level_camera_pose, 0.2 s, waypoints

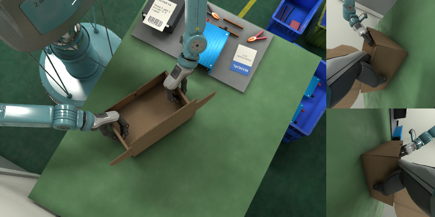R -146 1369 197, 42 71 -56, 77 4 63, 3, tips 18 34 124, 19 52 123, 6 51 124. L 53 1368 339, 26 87 -42, 80 5 59, 6, tips 14 -35 124, 21 -56 124, 4 -56 125. Base. Camera 1408, 0 98 21, 100 0 0
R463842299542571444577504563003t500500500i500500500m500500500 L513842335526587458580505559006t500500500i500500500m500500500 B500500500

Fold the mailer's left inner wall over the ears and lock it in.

R463842299543571444577504564000t499530487i500481490m499485490 L513842335527587458580504560001t499493498i500502499m500506498 B500498525
